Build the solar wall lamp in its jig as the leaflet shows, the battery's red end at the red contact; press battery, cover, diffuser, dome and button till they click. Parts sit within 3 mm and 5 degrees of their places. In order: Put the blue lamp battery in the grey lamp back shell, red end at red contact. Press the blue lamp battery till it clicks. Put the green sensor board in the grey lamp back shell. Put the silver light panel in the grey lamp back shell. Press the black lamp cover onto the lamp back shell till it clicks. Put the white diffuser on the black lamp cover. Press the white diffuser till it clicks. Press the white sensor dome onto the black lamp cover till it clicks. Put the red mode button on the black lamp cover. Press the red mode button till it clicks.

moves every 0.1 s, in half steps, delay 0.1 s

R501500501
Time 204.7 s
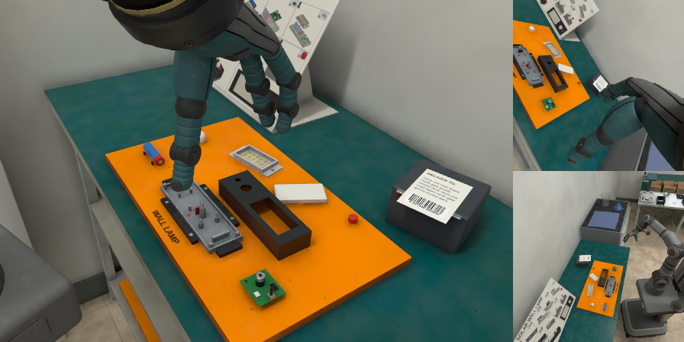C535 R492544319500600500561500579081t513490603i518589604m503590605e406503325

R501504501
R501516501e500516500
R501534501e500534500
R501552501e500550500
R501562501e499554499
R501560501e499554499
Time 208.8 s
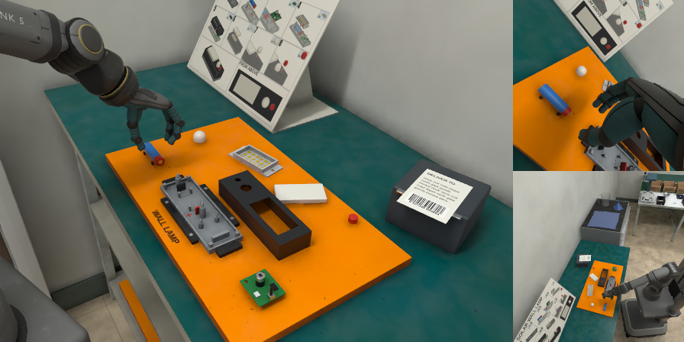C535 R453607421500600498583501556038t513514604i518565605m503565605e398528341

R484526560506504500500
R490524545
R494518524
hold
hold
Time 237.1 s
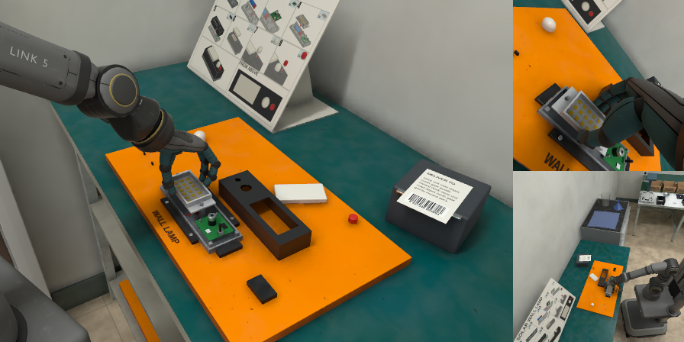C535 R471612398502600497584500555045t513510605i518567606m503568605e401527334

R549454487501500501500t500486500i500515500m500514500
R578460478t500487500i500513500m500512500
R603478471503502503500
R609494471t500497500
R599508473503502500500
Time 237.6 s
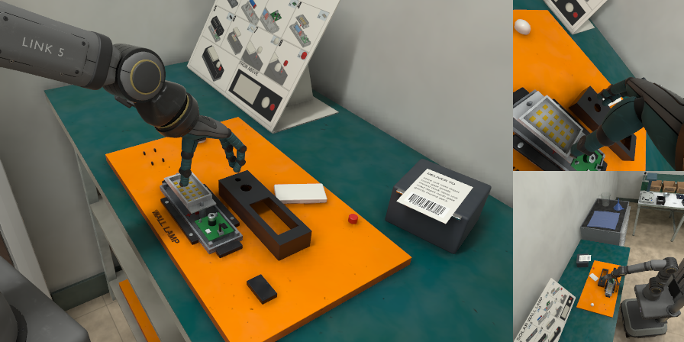C535 R485604394500600498584501554078t512494605i518585606m503584605e407527336

R584518475
R561522482
R542524486
R522516493
hold
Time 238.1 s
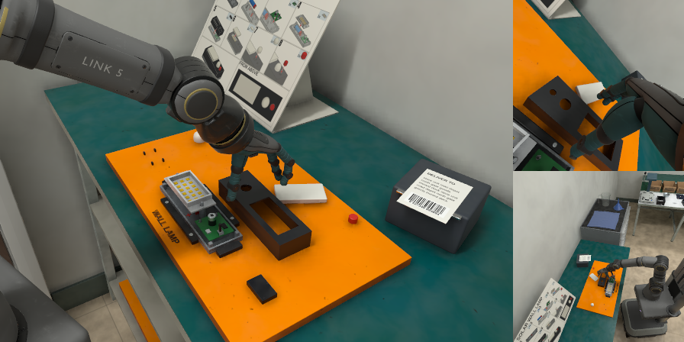C535 R500608390500600499584500554078t512494605i518585606m503584605e416528341

R503502500
R501502501501502501500
hold
hold
R500518500t500502500m501497500
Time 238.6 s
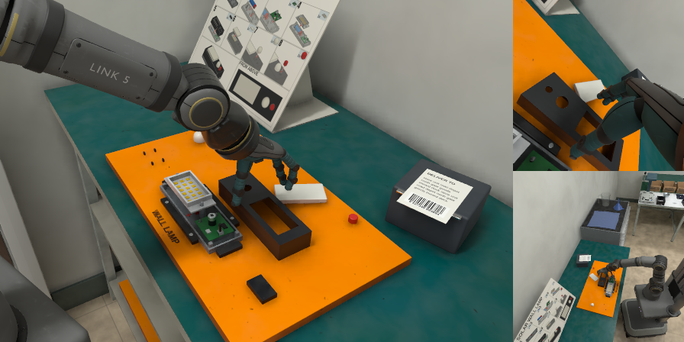C535 R500609390500600500585500553078t512494605i518585606m503584605e417528341

R500536500t500504500i500497500m501495500
R500540500t500504500
R500530500t500504500m500495500
R500516500t500504500i500497500m500495500
Rt500504500i500497500m500495500
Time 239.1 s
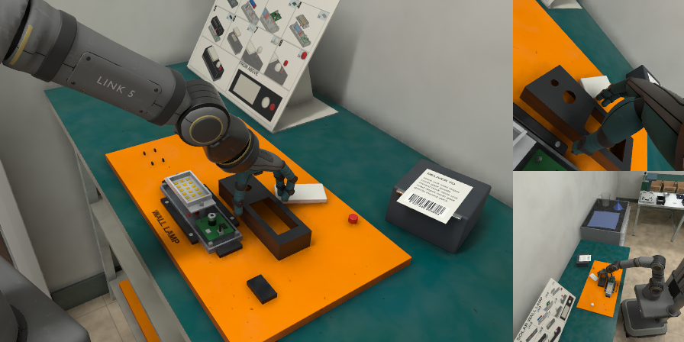C535 R500615390500600500585500553068t513499605i518582606m504578605e419529343

Rt500503500i500497500m500495500
R501500501t500503500i500497500m500495500
Rt500503500i500497500m500495500
Rt500503500i500497500m500495500
Rt500499500i500497500m499500500
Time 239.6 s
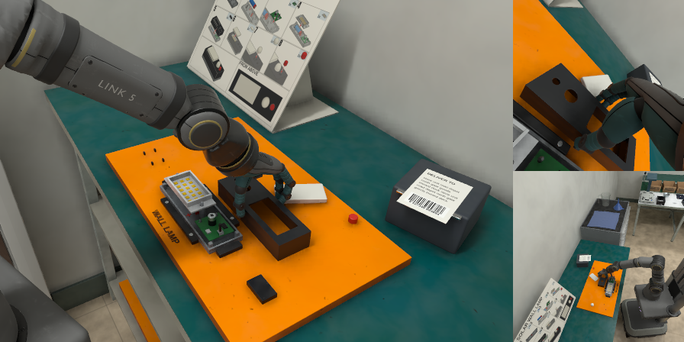C535 R500616390500600500585500553058t513503605i518576606m504572605e420529343

Ri500497500m500501500
Ri500497500
Rt500499500i500497500
Ri500497500
Ri500497500
Rt500499500i500497500
Ri500496500
R500498500t500503500i500499500m500498500
R500492500t501512500i500495499m500496499
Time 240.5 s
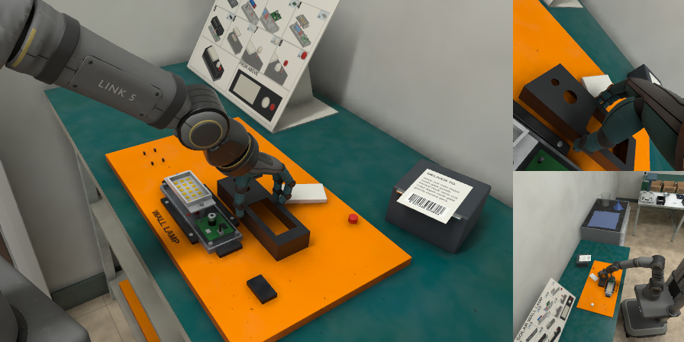C535 R500616390500600500585500553058t513501605i518570606m504572605e420529343

R500472500t501519500i500491499m500494499
R503452500500496500500t501519499i499488499m500494499
R501448499500476500500t501519498i499486498m500492499
R500456500500452500500
R499466501500432500500
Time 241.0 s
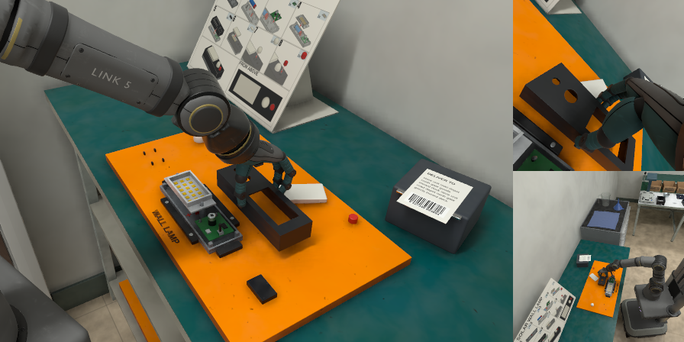C535 R500610389500600500583500556053t513505605i518570605m504570605e417528341

R497470503501424501500
R493474502501422501500
R489478501501422501500
R483482501501424499500
R480488501500424500500t500520499i500488499m500494499
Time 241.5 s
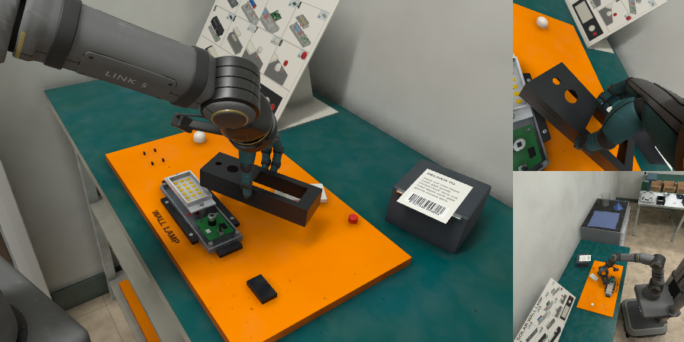C535 R498603390500600500536500593053t513504604i517569605m504569605e423530341

R477490501500424500500
R479492500500422500500
R477494501500422500500
R476496500500424500500
R476496500499424501500
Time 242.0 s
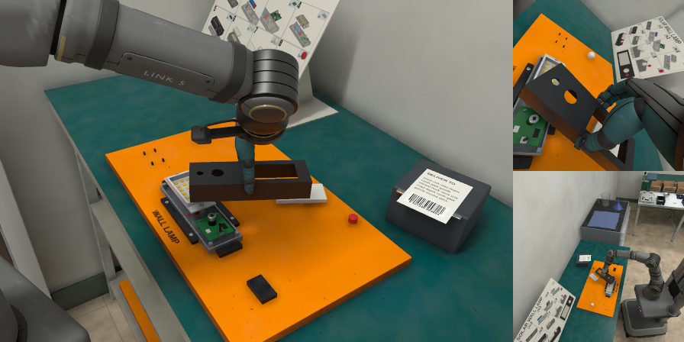C535 R493601390501600500479500598053t512504604i518569605m503569605e431533343

R476496500499424501500
R476498503499424501500
R475500501500424503500
R475502501501424501500
R476502500500424500500
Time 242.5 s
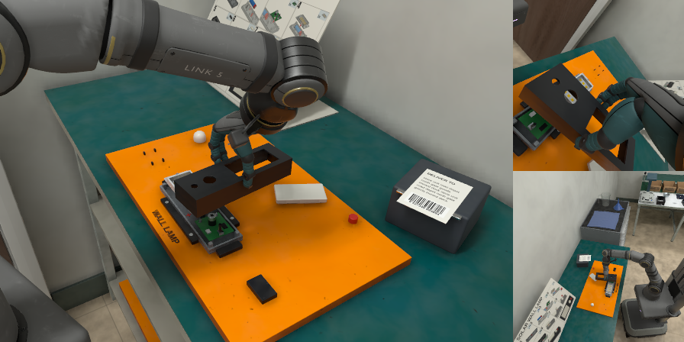C535 R488600390500600500429500570053t512504604i518569605m503569605e438537347

R476502500500424500500
R477502501499424501500
R476504503499424501500
R476506503500424500500
R475506501500424500500
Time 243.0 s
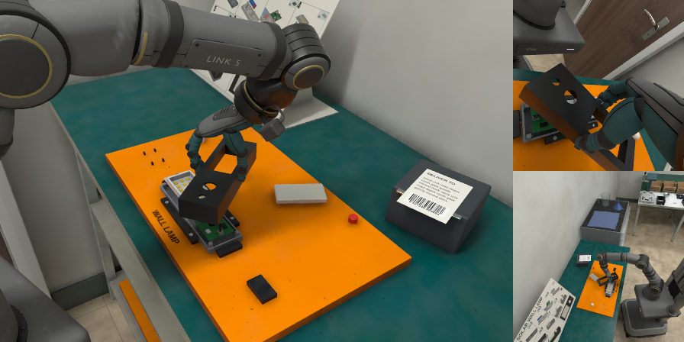C535 R483601390500600500402500519053t512504604i518569605m503569605e442540351

R476508500500424500500
R477508501499426499500
R477510501499426499500
R480514501500434500500
R484516500499446501500
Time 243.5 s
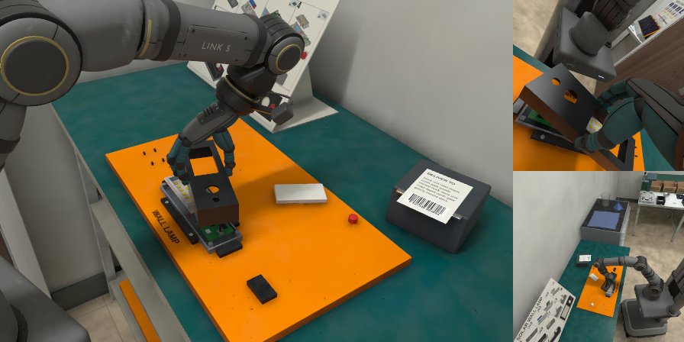C535 R477603391500600500407500463053t512504604i518569605m503569605e441541355

R490512499499468501500
hold
hold
hold
R499510499503500500500
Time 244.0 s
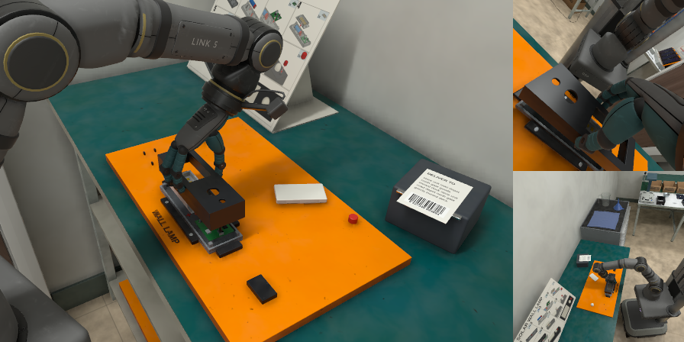C535 R476605391500600500416500446053t512504604i518569605m503569605e440541356

R496522496504500501500
R496530496
R497528497
R500524500
R500518500
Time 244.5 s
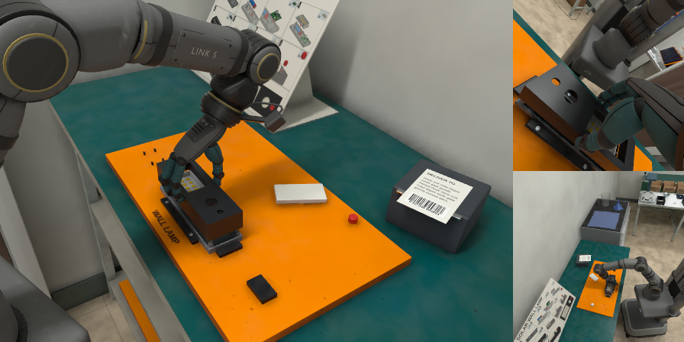C535 R475611390499600502416500446053t512504604i518569605m503569605e441541356

R503512500
R503510500
R501508499
R500508500
hold
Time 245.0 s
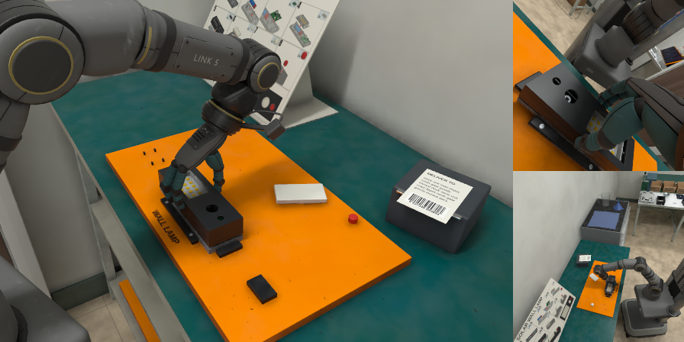C535 R475613390499600502416500446053t512504604i518569605m503569605e441542356

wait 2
R500504500t501531496i500481497m500490498
R500506500t502541491i499474494m500487497
R500512500m500486497
R500518500t503543489i499472493m500485497
R500522500
R501526501m501485497
R501528501
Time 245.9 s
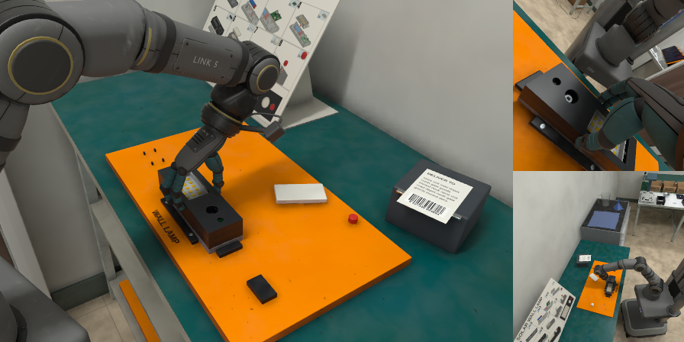C535 R475614390500600502416501446051t512504604i517568605m503569605e442542356

hold
R501526501
R501524501
R501518501
R501510501
R501504501
R501500501
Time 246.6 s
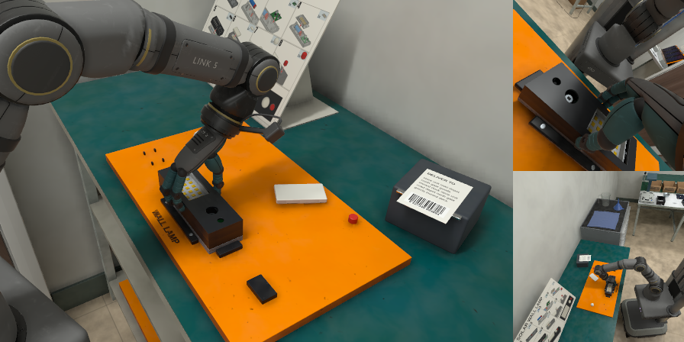C535 R475614390500600502416501446051t512504604i517568605m504568605e442542356

R501500501
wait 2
R501500501t503533494i500479496m500489498
Rt501512500i500493500m500496500
Rt500499500i500501500m500501500
R500500500t500499500m500501500
Rt500498500i500501500m500501500
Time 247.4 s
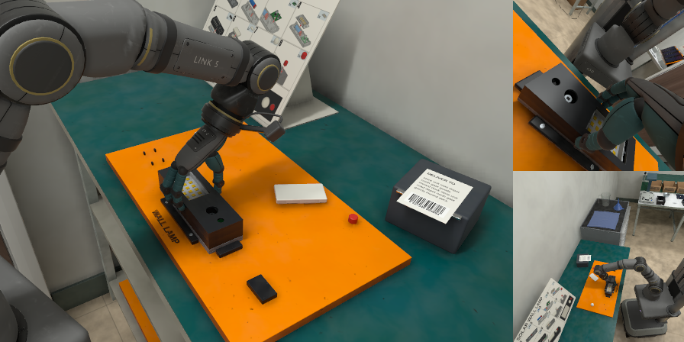C535 R475614390499600502416500446055t512503604i518570605m504570605e442542356

R500498500t500498500i500502500m500502500
Rt500496500i500506500m500506500
R501494501500502500500t500497500i500507500m500507500
R509478502500508500500t500499500m500505500
R514462505500518500500t500502500
R529460510500540500500
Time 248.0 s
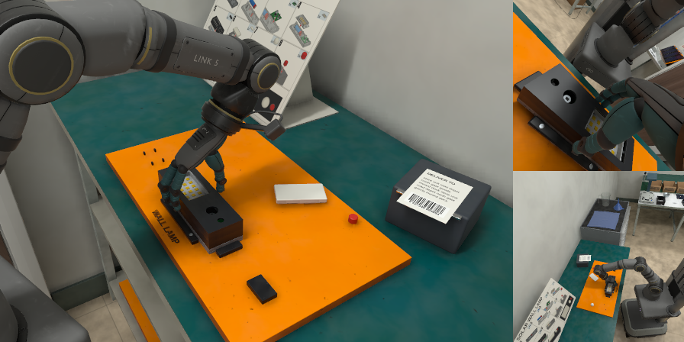C535 R476611390499600502414500448066t512498604i518577605m503577605e442542356

R542470513500560500500
R552484514500572503500
R555490517500576503500t500501500
R555496517500578500500
R556498518500578500500
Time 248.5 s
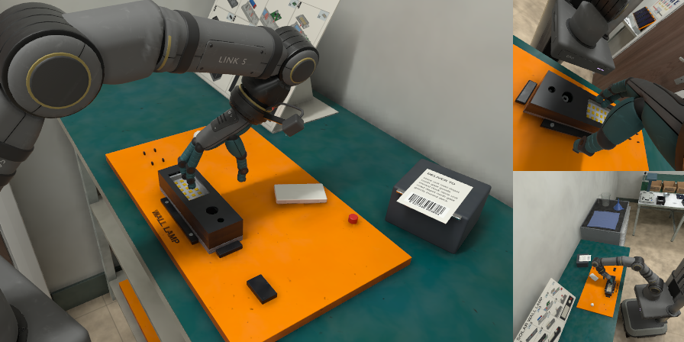C535 R485606393499600502400499492064t512501604i518578605m503578605e448546355

R555500517500578500500
R556502518500578500500
R556504518500578500500
R556506518500578500500
R555508519500578500500
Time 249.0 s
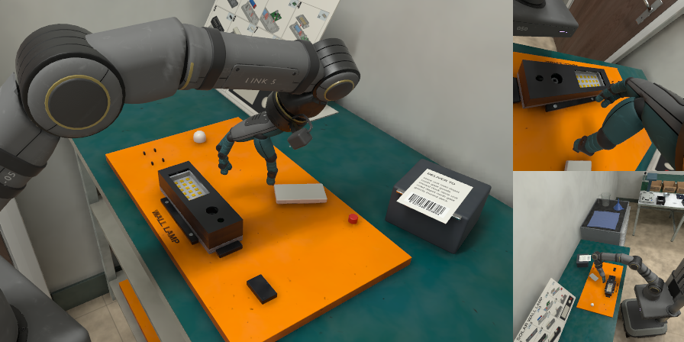C535 R497606397500600501413499550064t512501604i518578605m503578605e452550353

R553508518500578500500
R553510518501578499500
R555512517500578497500
R555514517499578499500
R552516517500576500500
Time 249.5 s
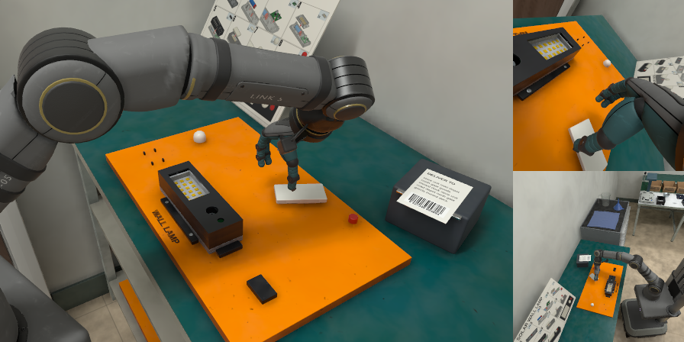C535 R509609401500600500456500590064t512501604i518578605m503578605e452548351

R545520516500564500500
R535522512500548497500
R520518507500528497500
R510508504
hold
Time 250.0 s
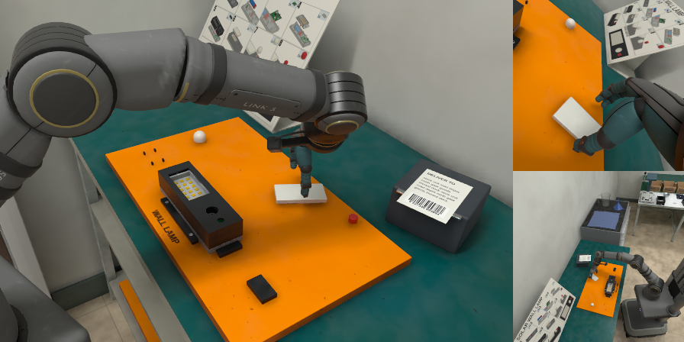C535 R517613403500600500494500600064t512501604i518578605m503578605e451547351

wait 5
R499500501
hold
hold
hold
R500518500t500504500i500498500m500497500
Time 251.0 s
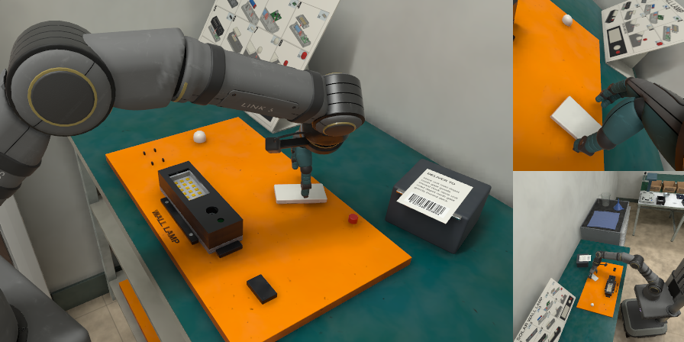C535 R517613404501600500494500600064t512501604i518578605m503578605e451547351

R500536500499500501500t500506500i500496500m500495500
R500542500t500506500i500496500
R500530500t500506500i500496500m500495500e505508510
R500516500t500505500i500495500m500495500
Rt500505500m500495500
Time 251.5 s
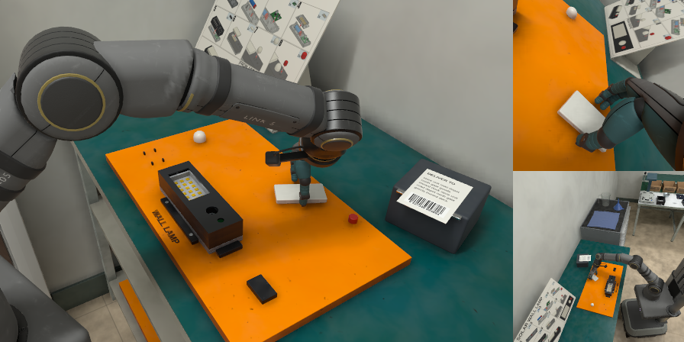C535 R517619404500600500494500600050t513508604i518572605m504571605e452549352

R501502499t500505500i500495500m500495500
Rt500504500i500495500m500495500
Rt500504500i500495500m500495500
Rt500499500i500495500m500499500
Rt500501500i500499500
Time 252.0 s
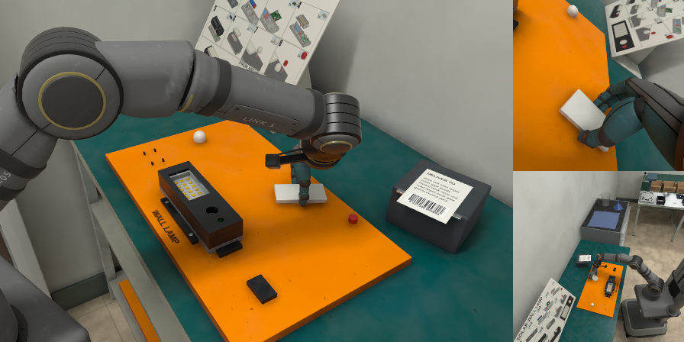C535 R517620404500600500494500600042t513512604i518566606m504566606e452549353

R499496499t500507499i500497499m500498499
R493480499500504500500t501514498i500494499m500495499
R483462498500510500500t501516498i500491499m500494499
R466454496500522500500
R452456494500534500500t501515498i500490499m500493499
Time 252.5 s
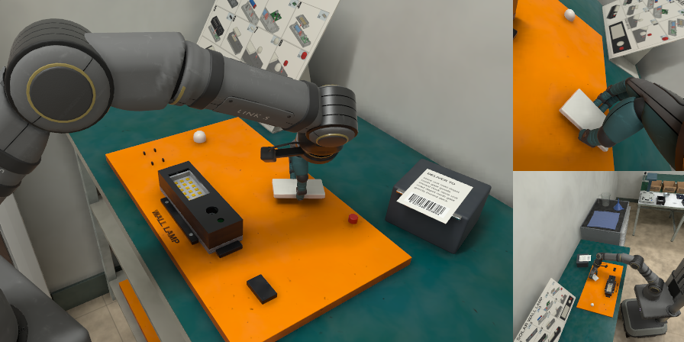C535 R516616403500600500498500600039t513513604i518565605m504566605e450547352

R440464492500542500500
R436472491500546500500
R433478491500546500500
R433480491500546500500
R433482491499544501500
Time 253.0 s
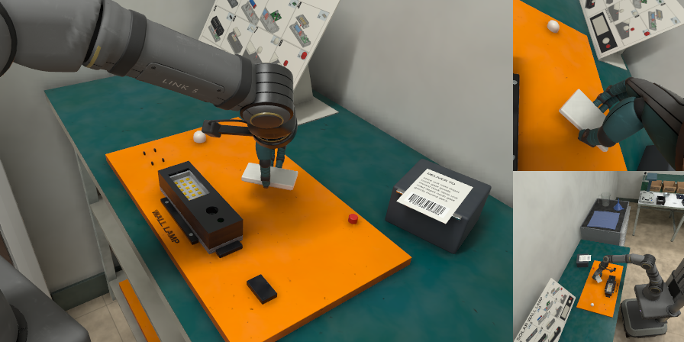C535 R502609402500600500529500596039t513513604i518565605m503565606e433534348

R430484491499544501500
R430488491499544501500
R430490491500546500500
R433492491500546500500
R432492493500546500500
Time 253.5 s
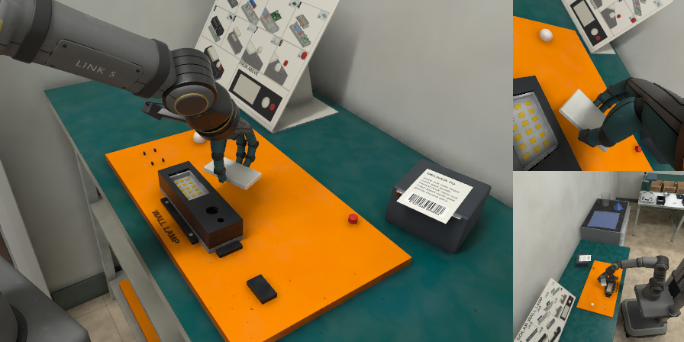C535 R487606400500600500560500580039t513513604i518565605m503565606e415528340

R432496493499546501500
R434500493500544500500
R446506492500536500500
R457512494500526500500
R476510497
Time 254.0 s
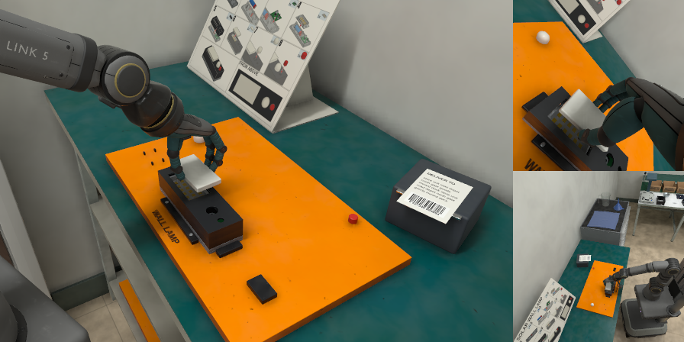C535 R472606398501600500582499557039t513513604i518565605m503565606e399528333

R490506499
hold
hold
R503504500499500501500
R503508500
R503510500499500501500
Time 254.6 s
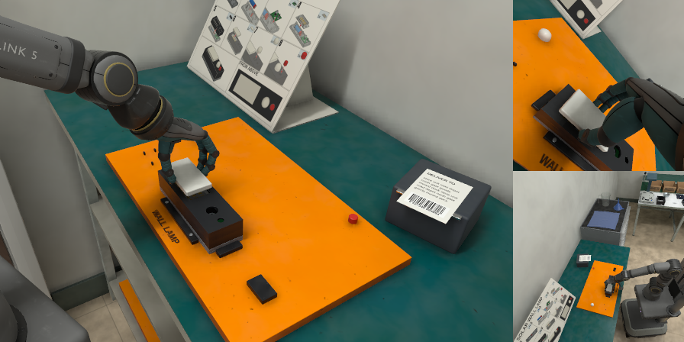C535 R471608398500600499584500555039t513513604i518565605m503565606e398528333

R501510501
R501508501
R501506501
R503504500
R503504500
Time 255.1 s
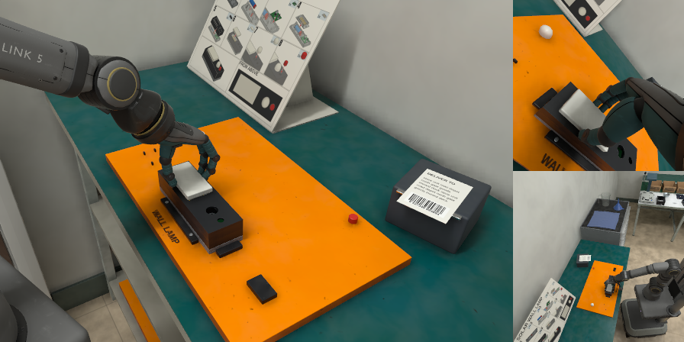C535 R471609398500600499584501555039t513513604i518565605m503565606e399528334

hold
R500502500
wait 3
Rt500508499i499495499m500497499
R501500501t500499500i500499500m500499500
Ri500501500m500501500
R503498500t500499500i500502500m500502500
R501490499501500501500t500499500i500503500m500503500
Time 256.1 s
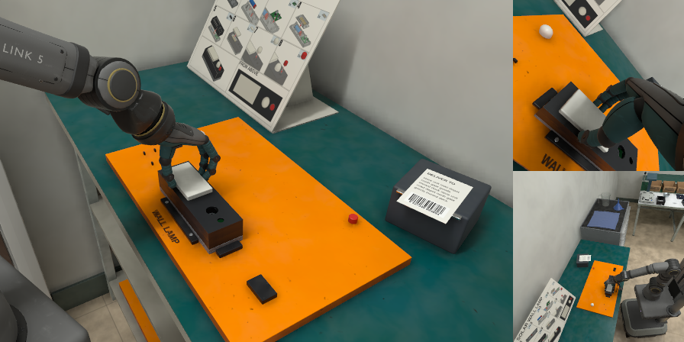C535 R471610398500600499584501555042t513511605i518566605m503566606e399528334

R500480500503500500500t500498500i500503500m500503500
R499476499t500495500i500505500m500505500
R493480496t500496500
R481488488
R468496482
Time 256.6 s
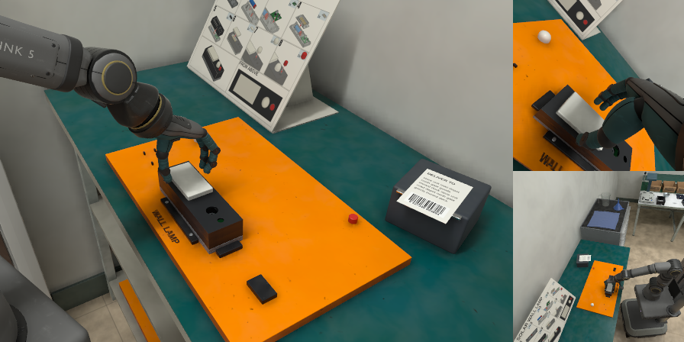C535 R470606398500600500584500555052t513507605i518571605m503571606e397528332

R465502479
R471506482
R484510488
R494514495
R500518500
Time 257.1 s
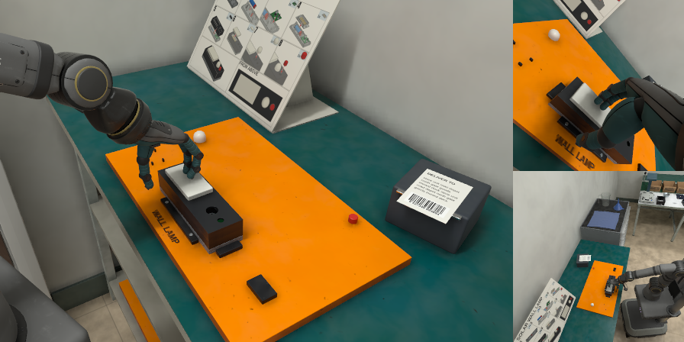C535 R464607394500600500584500555052t513507605i518572605m503572606e391529328

R501520501
R501522501
R500524500
hold
hold
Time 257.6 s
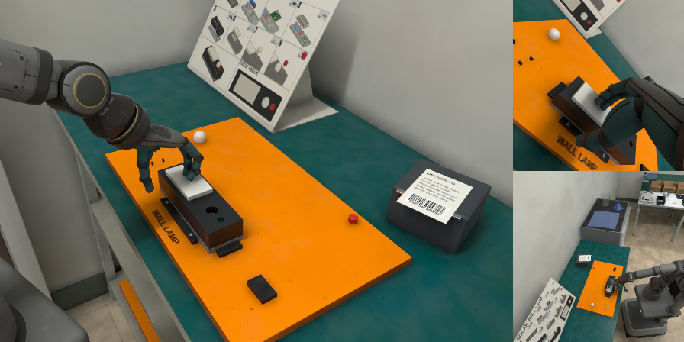C535 R464608394502600502584497555052t513507605i518571605m503571605e391529329

R501510499
R500500500
R500490500
R500484500
R503484500
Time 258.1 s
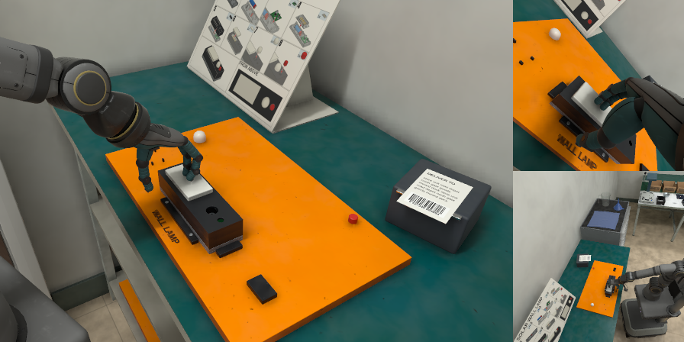C535 R464607394500600500584499555053t513507605i518572605m503572606e391530328

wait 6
R503500500
hold
hold
hold
R504494522t500504500i500495500m500495500
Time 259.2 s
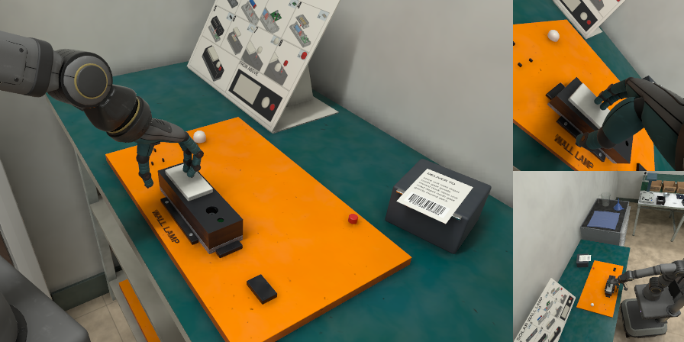C535 R464606394500600500584500555053t513507605i518572605m503572606e391529328

R505488545t500505500i500497500m500498500
R510490576t500502500i500499500m500498500
R511496596t500503500i500498500m500498500
R514504611t500508499i500494499m500496499
R513508618t500502500i500498500m500499500
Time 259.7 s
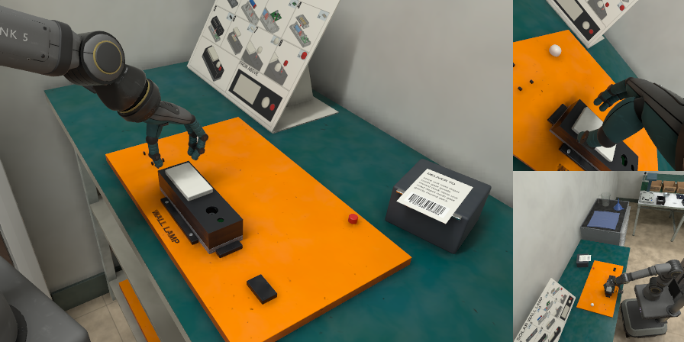C535 R466604410500600499584501555043t513512604i518567605m503568606e400527337

R513512621t500499500
R513514621m500501500
R511518617i500501500
R512520610
R510522594
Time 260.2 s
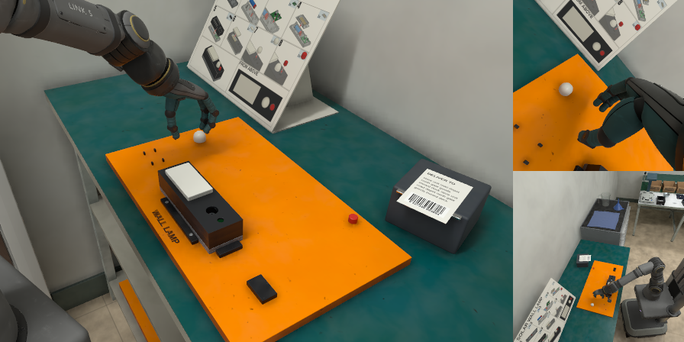C535 R469608435499600499584501555043t513512604i518567605m503568605e422531351

R510522579
R506522559
R505520542
R504514522
hold
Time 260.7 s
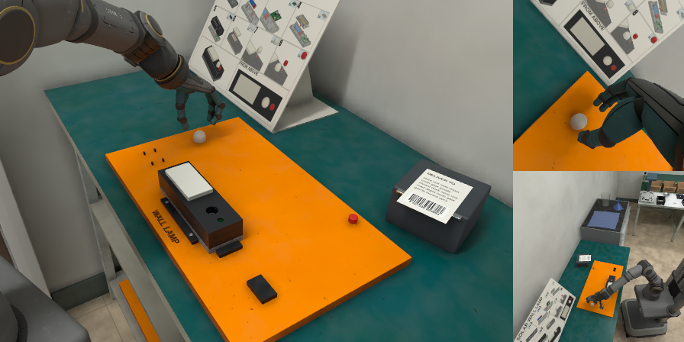C535 R470612448499600500584501554044t513511604i518567605m503568605e430537360

hold
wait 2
R500500500
R500510500t500505500i500495500m500495500
R499528499
R499538499t500505500i500495500m500495500
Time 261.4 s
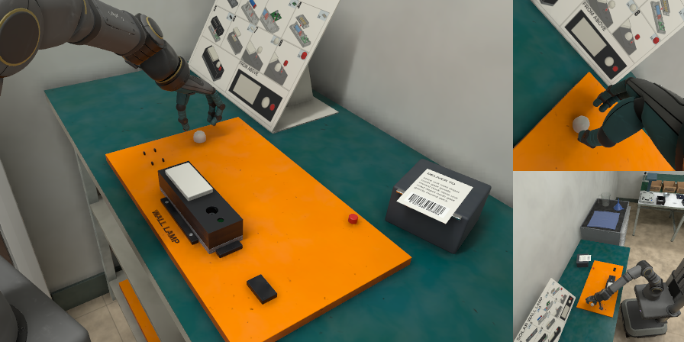C535 R470614448500600500584500555037t513514605i518564605m503565605e430538361

R500536500t500504500i500495500m500495500
R500522500t500504500i500495500m500495500
Rt500504500i500495500m500495500
Rt500504500i500495500m500495500
Rt500504500i500495500m500495500
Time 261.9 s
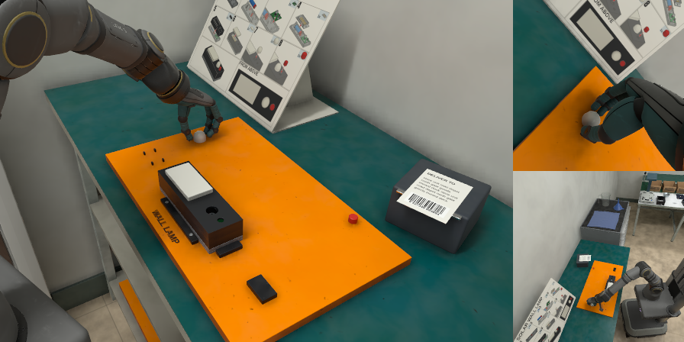C535 R470619448500600500584500555026t513519605i518558605m503558605e431539363

Rt500504500i500495500m500495500
Rt500505500i500495500m500495500
Rt500501500i500499500m500499500
Rt500505499i500497499m500499499
R502492491t501509497i500495498m500498498
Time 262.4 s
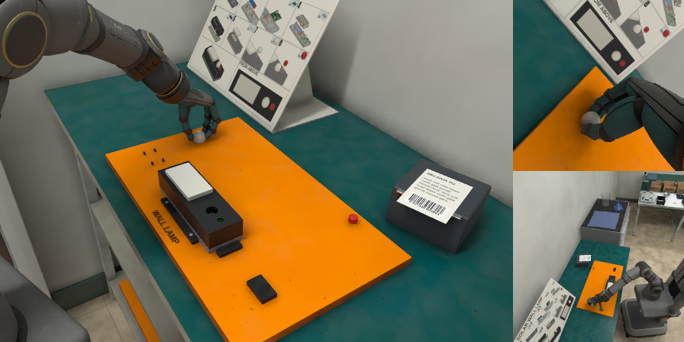C535 R470619448500600500584500555020t513522605i518554606m503554606e431539363

R506476478t501512496i500493497m500497498
R511460451t501511497
R517452421t500509498i499494498m500496499
R519454397t500507499i499495499
R521458383t501508498i499494499
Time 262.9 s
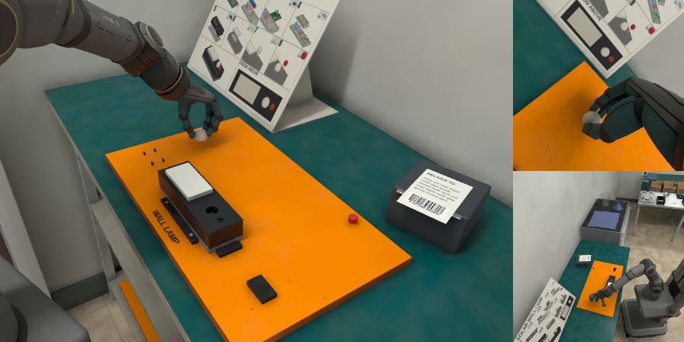C535 R472613439500600500584500555017t513523604i518553605m503554605e428535356

R524462377t501510498
R524466374t501512497i500493498
R525470372
R526474371t501511497
R525478372
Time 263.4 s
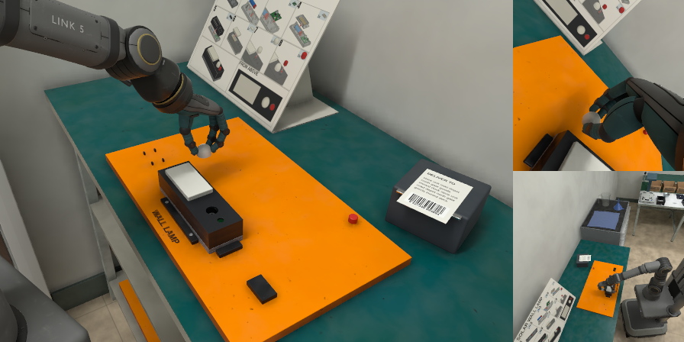C535 R477604409500600500584500555017t512523604i518552605m503553605e406527340

R524484377
R522492388
R520504403
R517514424
R511524448
